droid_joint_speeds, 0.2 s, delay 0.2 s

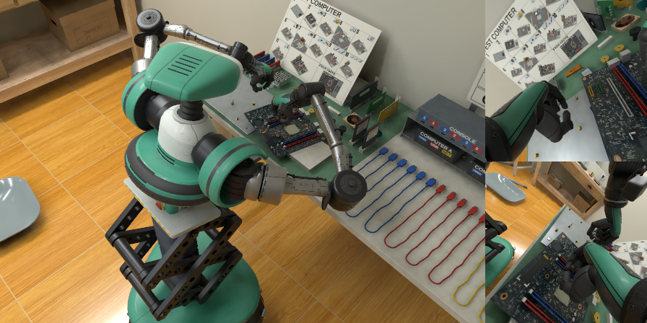R joints 91 49 -63 119 103 -73 -21, 423 -40 923, 0 1 -100, 2 100 1, 0, tips 18 38 105, 19 55 107, 6 44 73, -10 40 66, -21 40 59. L joints 134 55 -107 129 71 -75 76, 490 130 925, 0 1 -100, -100 2 0, 0, tips 18 -36 106, 19 -56 108, 6 -44 74, -10 -40 66, -21 -39 60. Torso joints 147. Base. Camera -407 -819 1964, 43 51 -74, 76 -65 -1

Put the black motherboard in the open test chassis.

[-0.27, 0.73, 0.19, 0.37, 0.09, 0.33, 0.03, 0.79, 0.002, -0.006, -0.005, 0.000, 0.000, 0.000, 0.000, 0.000, 0.000, 0.000, 0.000, 0.000, 0.000, 0.000, 0.000, -0.01, -0.59, 0.00, -0.36, 0.08, 0.18, -0.18, 0.76, 0.000, 0.000, 0.000, 0.000, 0.000, 0.000, 0.000, 0.000, 0.000, 0.000, 0.000, 0.000, 0.000, 0.000, 0.000, 0.000, 0.000, 0.000, 0.00]
